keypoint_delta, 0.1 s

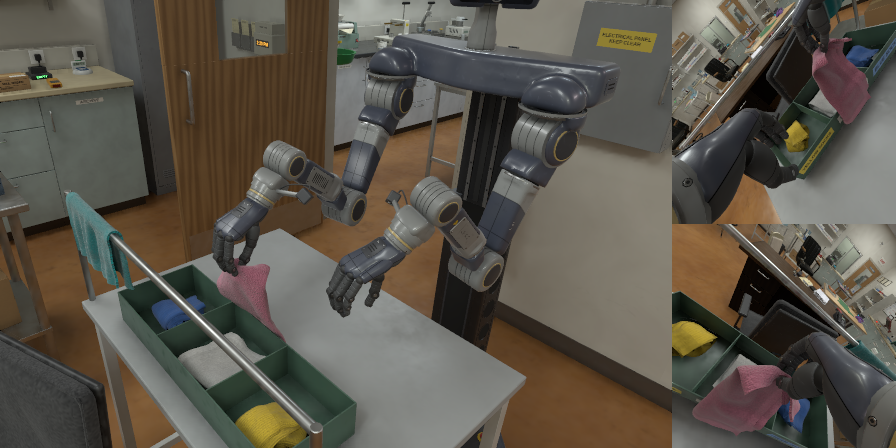R -178 551 850, -8 99 -7, -72 -11 -68, 4, tips 12 39 124, 22 58 125, 4 58 126, -13 53 122, -27 55 109. L 54 550 748, -9 100 -3, 95 9 31, 43, tips 15 -18 124, 21 -76 125, 4 -76 125, -12 -76 122, -27 -78 109. Base. Camera 794, 2 46 89, 100 -4 0

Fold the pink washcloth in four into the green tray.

R490512490492499493498499500t506521492i499491496m500492497r500499500l500500500 L500500500504500502496499499t500500500i500500500r500500500l500500500 B500500500
